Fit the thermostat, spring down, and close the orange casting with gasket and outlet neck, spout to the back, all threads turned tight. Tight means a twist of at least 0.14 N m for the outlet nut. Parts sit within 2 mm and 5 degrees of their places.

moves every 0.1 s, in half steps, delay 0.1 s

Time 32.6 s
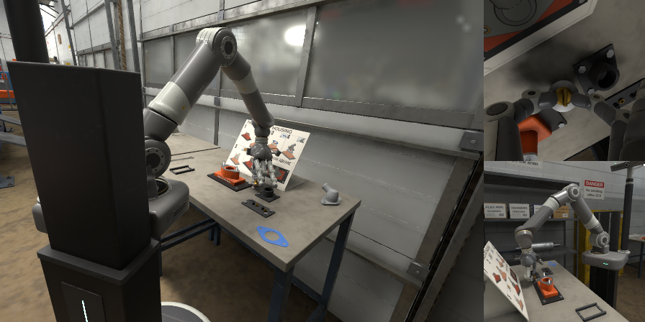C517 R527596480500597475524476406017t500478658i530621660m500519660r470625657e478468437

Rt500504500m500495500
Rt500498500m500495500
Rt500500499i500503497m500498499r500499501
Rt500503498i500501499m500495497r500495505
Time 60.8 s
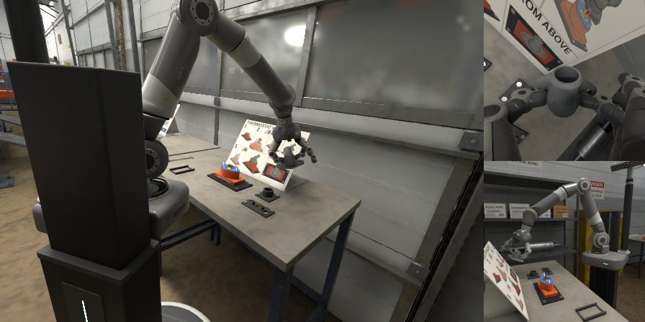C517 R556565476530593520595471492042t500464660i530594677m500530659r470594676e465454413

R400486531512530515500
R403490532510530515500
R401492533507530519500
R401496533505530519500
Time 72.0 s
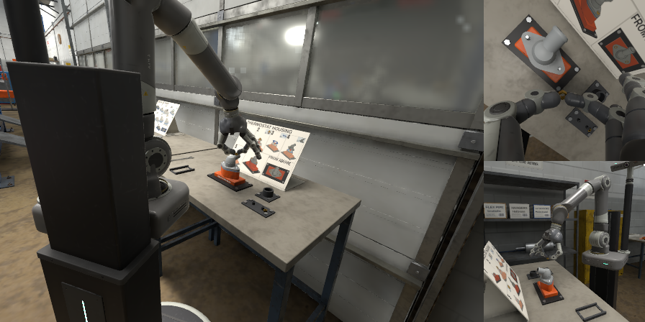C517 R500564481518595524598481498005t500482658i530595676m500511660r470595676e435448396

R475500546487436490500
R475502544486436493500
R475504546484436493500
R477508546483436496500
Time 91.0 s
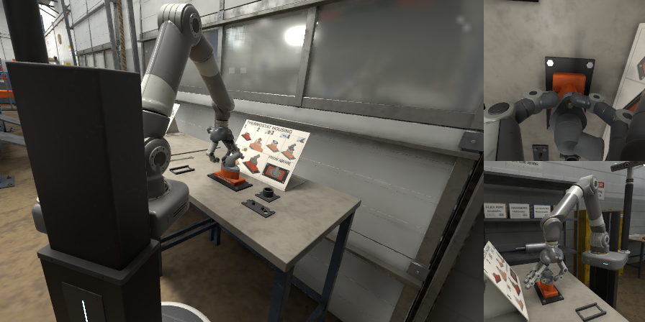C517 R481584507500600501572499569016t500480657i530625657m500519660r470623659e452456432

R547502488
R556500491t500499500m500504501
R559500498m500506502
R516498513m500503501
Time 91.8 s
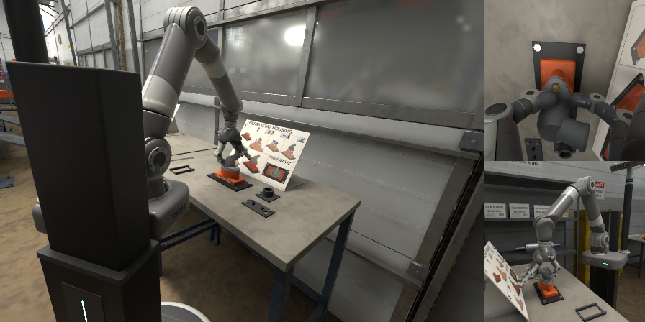C517 R491584506500600500573500569021t500476659i530625657m500520660r470623659e455458434

R424500509
R435498504t500503499
R479496502t500499500
R539500485t500498501
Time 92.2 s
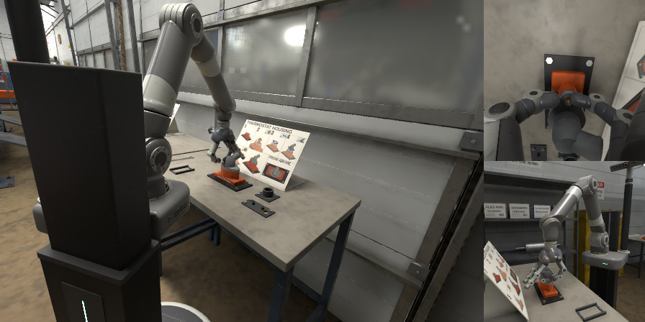C517 R480584507500600501571499570016t500481657i530625657m500520661r470623659e452456432

R554500483
R530502490
R510500498500502500500
R502500499t500499500
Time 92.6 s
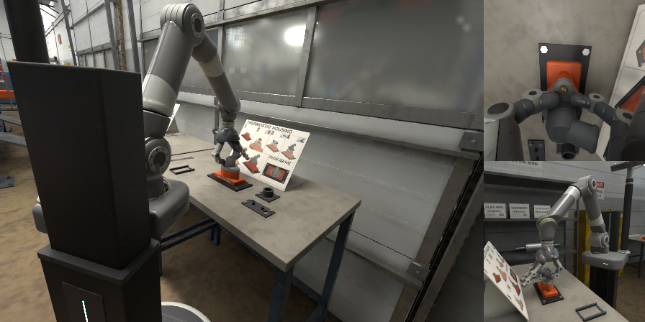C517 R488584505500600500572500569017t500479658i530625657m500520661r470623659e454457432

hold
R496500501
hold
R497500503500492500500
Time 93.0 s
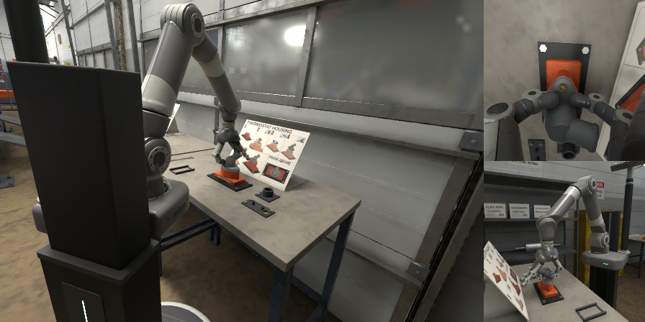C517 R488584504500600500573500569017t500479658i530625657m500519661r470623659e454457432

R495498504502480499500
R491498506503470497500
R491498506505464496500
R492498507504466499500
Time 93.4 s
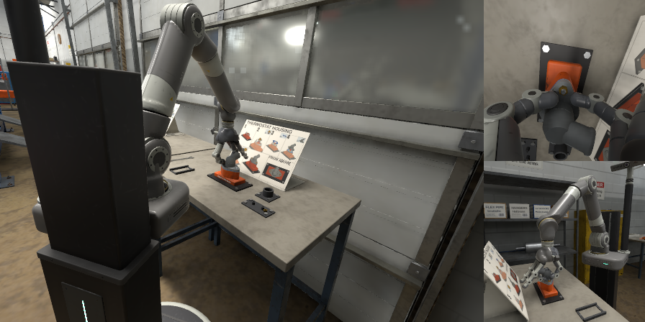C517 R487584505501600502563498578017t500479658i530625657m500519661r470623659e454456431

R493500505502474499500
R497500503502484499500
hold
hold
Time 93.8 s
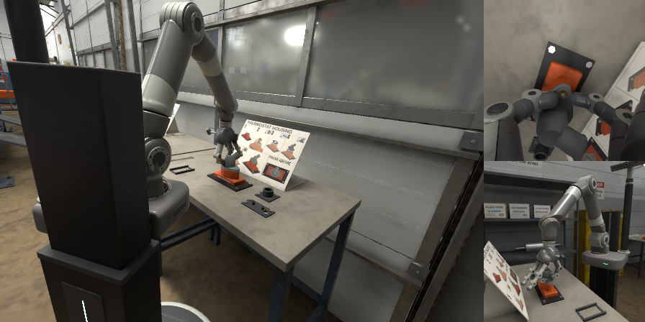C517 R486584507501600504545496589017t500479658i530625657m500519661r470623659e454456430

hold
Rt500505500m500494499r500502498
hold
hold
Rt500504500m500495500r500502498
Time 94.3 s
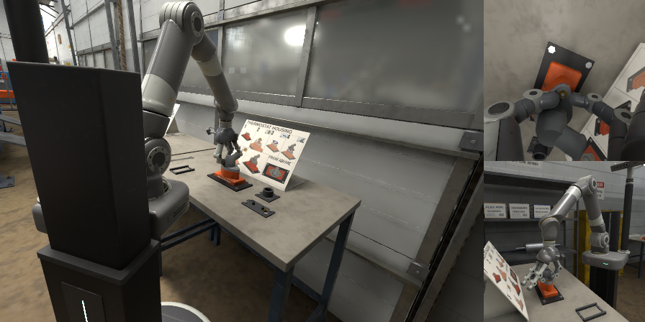C517 R486584507501600504545496589011t500481658i530625657m500516660r470623659e454456430

Rt500499500m500496500
R500500500t500498500m500496501
Rt500500499m500499500
Rt500507497i500498502m500491495r500501499
Rt500513493i500494505m500482488r500497502
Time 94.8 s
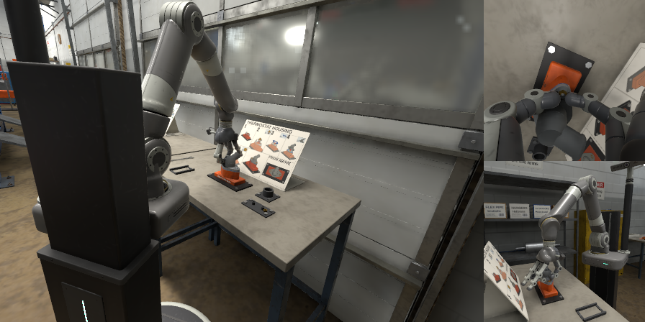C517 R486584507501600504545496589006t500482658i530625657m500511661r470622660e454456430

Rt500516490i500491508m500476482r500494505
Ri500491507r500492506
Rt500517490i500492506m500474482r500494504
Ri500492506r500496503
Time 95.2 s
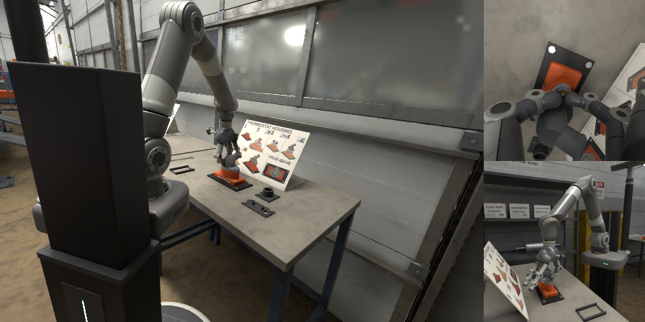C517 R486584507501600504545496589005t500483658i530616665m500512661r470612667e454456430

Ri500492505r500499501
Ri500492505m500474481r500501499
R500502500500508500500
R500502500500522500500i500494503
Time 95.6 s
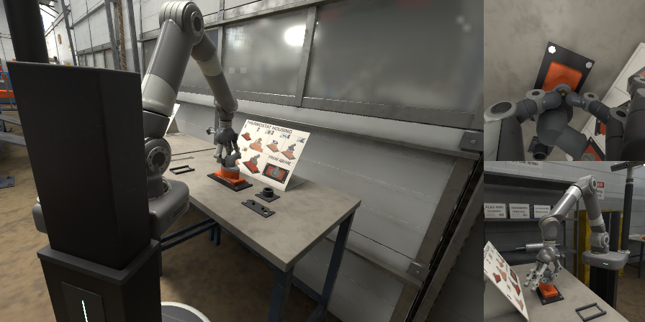C517 R486583506501600504546496589005t500484658i530606671m500512661r470608670e454456430

R500502500500532500500i500494503r500497502
R500502500500536500500r500495503e500502500
R500502500500538500500i500495503
R500502500500538500500
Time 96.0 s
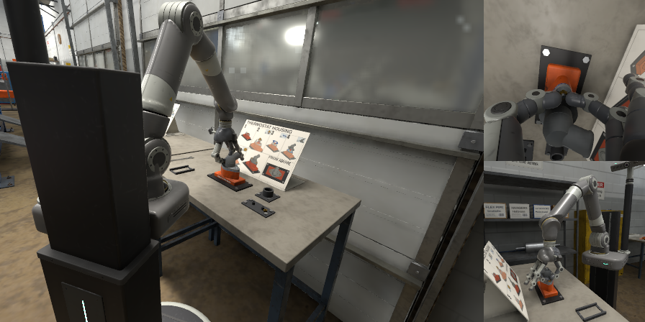C517 R486583506502600504565496576005t500484658i530600674m500512661r470605672e453456430

R500502500500536500500
R502502499500538500500i500499500r500498501
R502502499500530500500
hold
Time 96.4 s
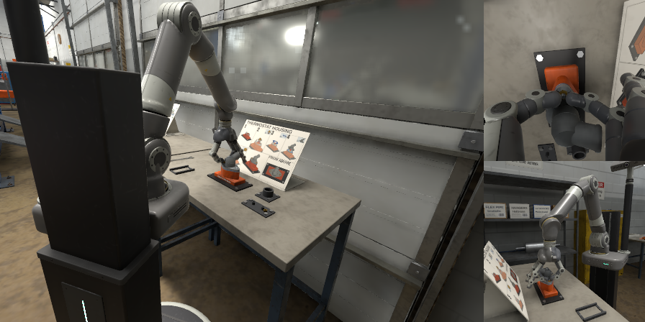C517 R486583506503600503583496556006t500483659i530597676m500512661r470602673e452456431

R500502500500506500500i500498500r500498501
hold
hold
Rt500509495m500485492
Rt500501500i500502500m500499500r500501500
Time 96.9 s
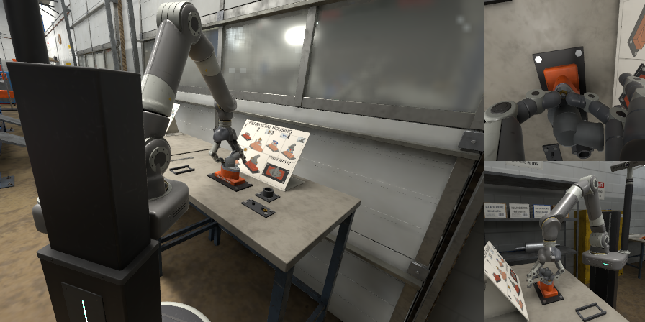C517 R486583506503600503585496553006t500483659i530595676m500512661r470600674e452456431

Rt500498500m500501500
Rt500497500m500503500
Rt500495500m500505500
Rt500494500i500507496m500508500r500506496
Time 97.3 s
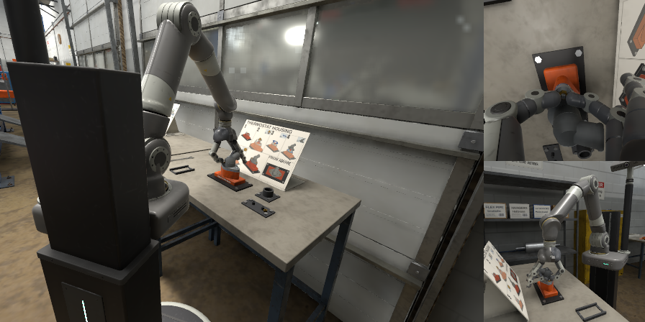C517 R486584506503600503585496553008t500482659i530597676m500513661r470602674e452456431

Rt500497499i500516491m500506499r500513491
Rt500499499i500517490m500503499r500513491
Rt500501499i500516489r500512491
Ri500512491r500512491
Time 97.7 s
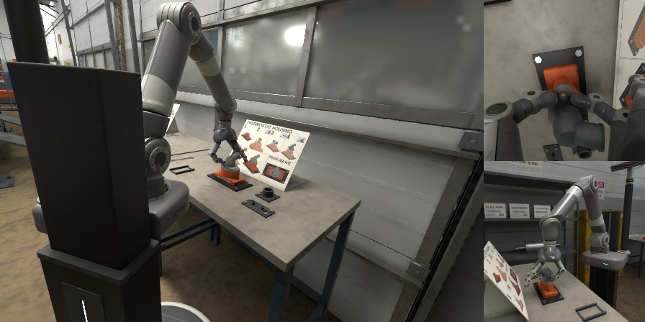C517 R486584506503600503585496553019t500477658i530610669m500520661r470611668e452456431

Ri500510492r500510492
Ri500507494
hold
Ri500502498r500501499
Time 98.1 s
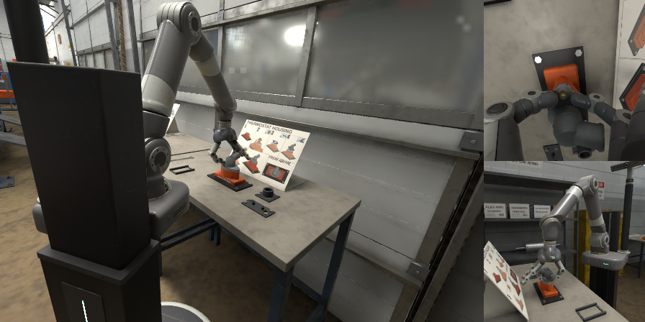C517 R486584506503600503585496553018t500478658i530623659m500520661r470624658e452456431

Ri500504496
R502490499t500499500
R502470499
R503450492502500499500
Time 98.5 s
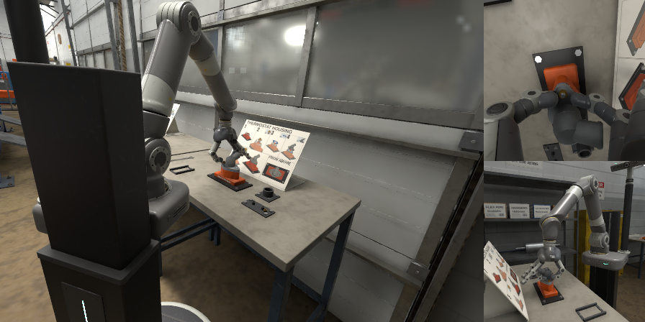C517 R486582506503600503585496553018t500478658i530622660m500520661r470625657e452456431

R507434484507500497500
R516424470513498495500
R526422451518498491500
R535428437519500488500
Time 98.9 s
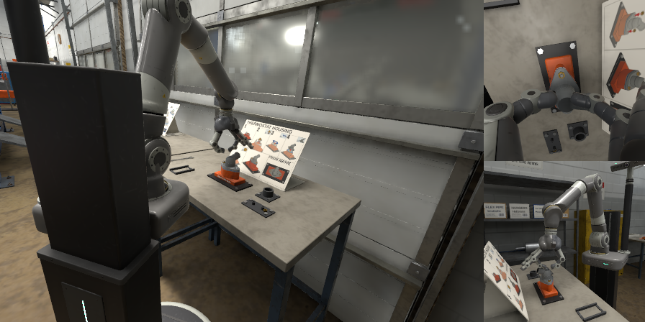C517 R489567502507599510584489553019t500477658i530622660m500520661r470625657e447452419

R543442425519500488500
R548458419515500488500
R550470414508500488500
R550480414501502491500
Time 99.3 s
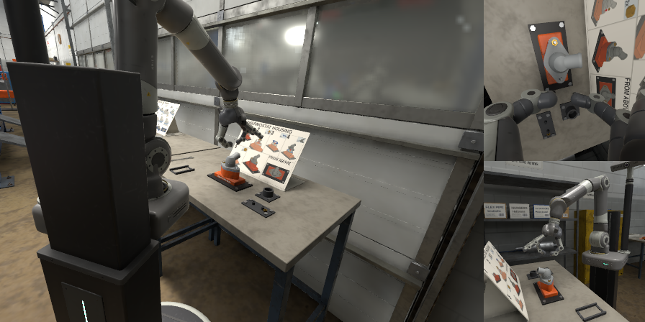C517 R498555485516596524582474550019t500477658i530622660m500520661r470625657e436448397

R552490413495502493500
R554500412493502492500
R553510410491502495500
R552518413490502497500
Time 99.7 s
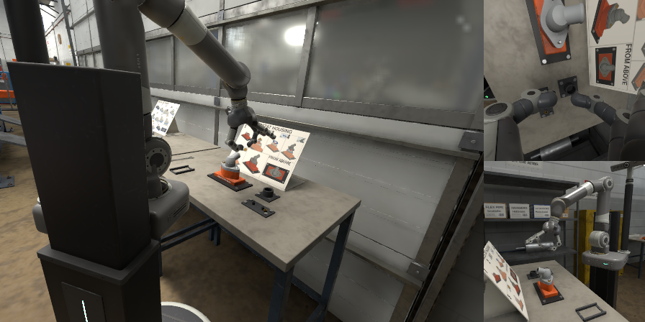C517 R510554465522595522581470550019t500477658i530622660m500520661r470625657e431448387

R553528417487500501500
R551538417484500504500
R549546423484502508500
R547558428484502515500
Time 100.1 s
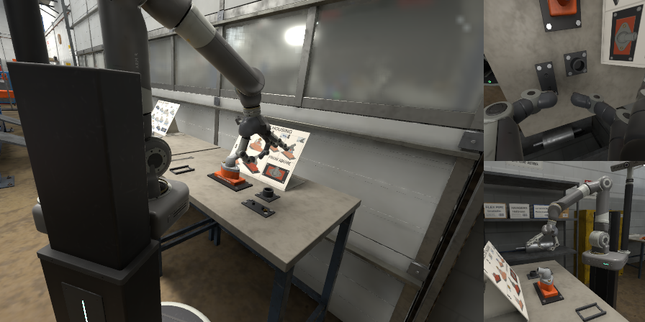C517 R521561447519597513582476552019t500477658i530622660m500520661r470625657e432448389

R543568436484500519500
R537578447486500519500
R528586461490500517500
R517584472493500514500
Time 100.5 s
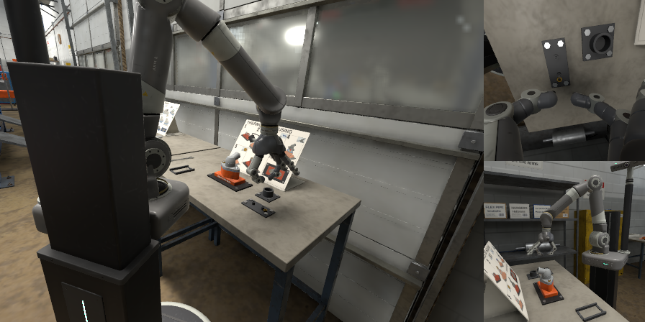C517 R529576433505600503584494554019t500477658i530622660m500520661r470625657e447449403

R511574485497500508500
R503558492499500503500
R499540496
R500522500
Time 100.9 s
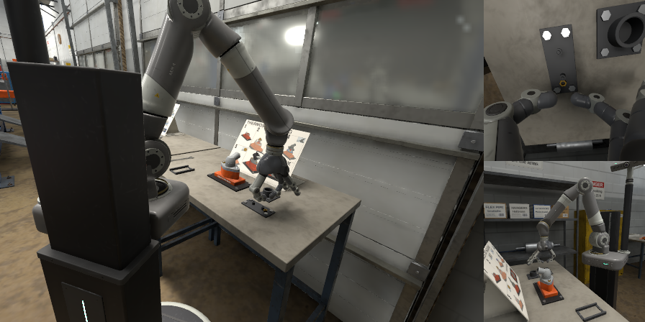C517 R531592430499600500584501554019t500477658i530622660m500520661r470625657e461453414

R500508500
hold
hold
hold
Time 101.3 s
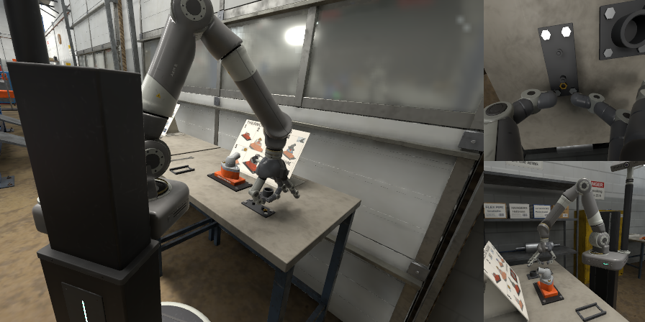C517 R531593430499600501584500554019t500477658i530622660m500520661r470625657e463454415

R500512500
R500526500497500499500
R500534500
R498532501
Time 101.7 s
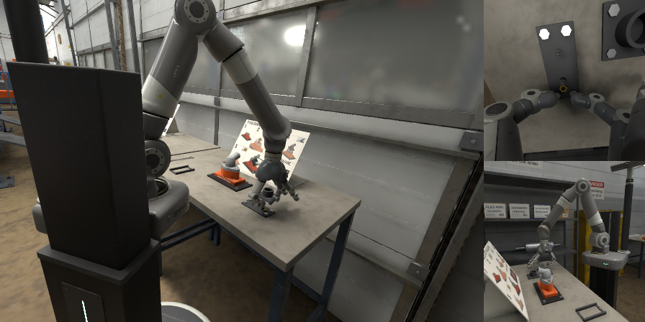C517 R531597430500600499584500554019t500477658i530622660m500520661r470625657e465455417

R497526499
R500518500
hold
hold
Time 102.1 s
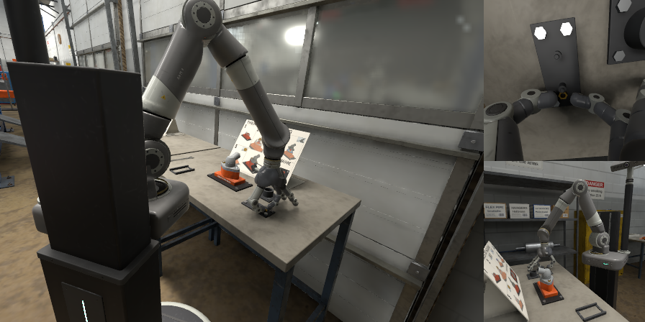C517 R531602430500600499584500554018t500477658i530622660m500519659r470625657e468457419

Rm500502501
hold
Rt500504500i500503497m500497501
Rt500505500m500496501
Rt500505500
Rt500504500m500496501
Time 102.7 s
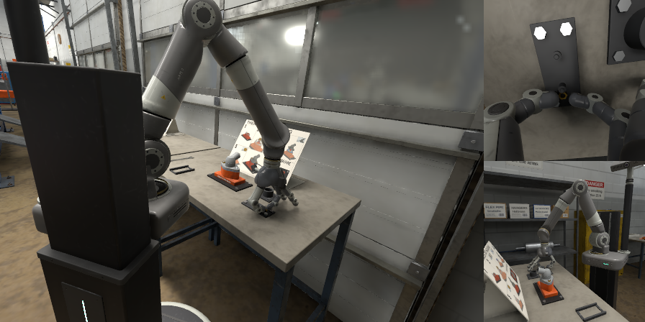C517 R531602430500600499584500554012t500481658i530621660m500516659r470625657e468457419

Rt500504500m500496501
Rm500496501
Rt500501500m500499501
Rt500501499i500503497m500498499r500499501
Rt500502498i500499501m500495497r500495505
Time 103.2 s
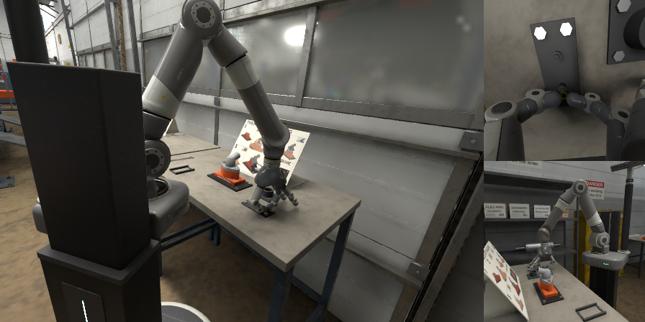C517 R531602430500600499584500554007t500483659i530621660m500514660r470625657e468457419

Ri500494504r500493506
Rt500504498i500492506m500494497r500491507
Ri500492506r500490507
Ri500492505r500493505
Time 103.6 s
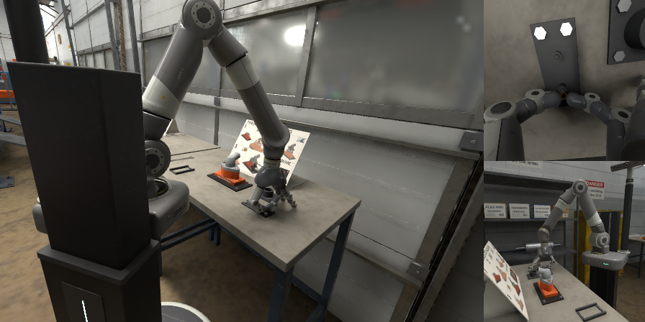C517 R531602430500600499584500554007t500483658i530615665m500513660r470616664e468457419

Ri500492505
Ri500492505r500501499
R500498500i500492505r500501499
R500484500
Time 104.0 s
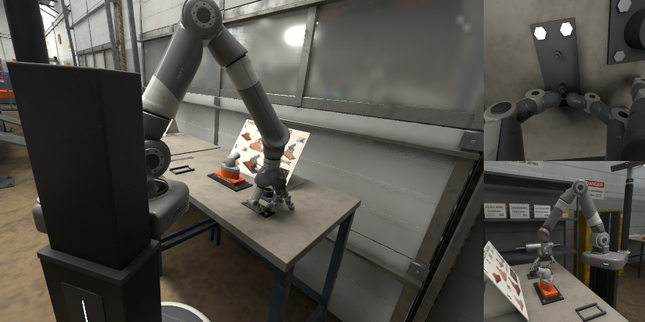C517 R531602430500600499584500554007t500483658i530607670m500513660r470607671e468457419

R498464501500500500500
R496444506502498495500
R491430514505496490500
R481426533508492482500
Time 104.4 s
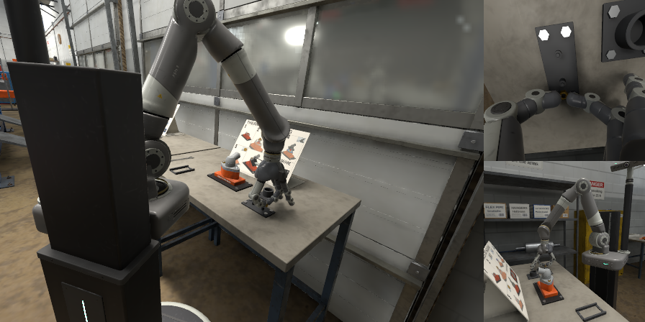C517 R531595431502600500584498555007t500483658i530600674m500513660r470603674e462454415

R469428553511488474500
R462440567513482473500
R458450574513480478500
R461462580509480486500
